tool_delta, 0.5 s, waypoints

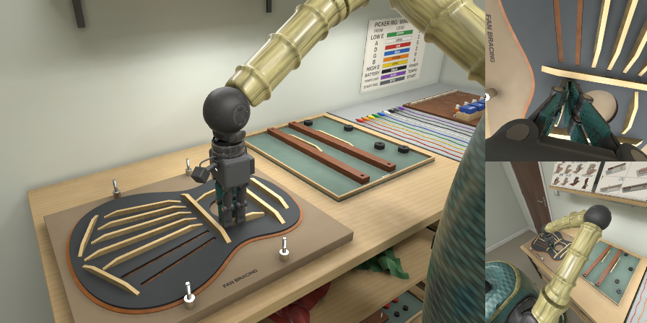R -33 446 642, 1 100 0, -44 0 90, 6. Base. Camera 501, -1 45 90, 100 2 0

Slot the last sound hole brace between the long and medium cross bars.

R500500505500500500510 B500500500
